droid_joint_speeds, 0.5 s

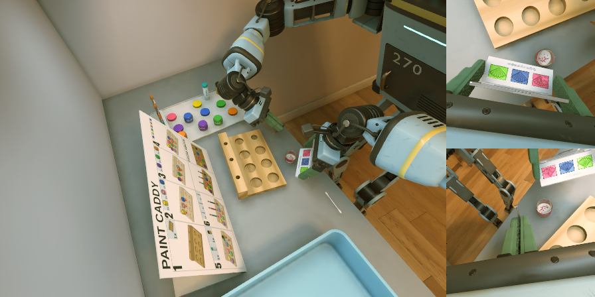R joints 105 36 -94 77 -46 84 -102, 474 -133 101, -54 55 -64, 71 70 0, 3. L joints 118 24 -106 112 68 -60 -129, 473 12 90, 27 -27 -93, -69 -72 1, 105. Torso joints 411. Base. Camera 818 270 683, -19 -56 -80, -90 43 -8

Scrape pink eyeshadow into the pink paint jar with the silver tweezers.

[0.00, 0.00, 0.00, 0.00, 0.00, 0.00, 0.00, 1.00, -0.44, 0.51, -0.04, 0.29, -1.23, 0.46, 0.36, 0.13, 0.000, 0.000, 0.000, 0.000]
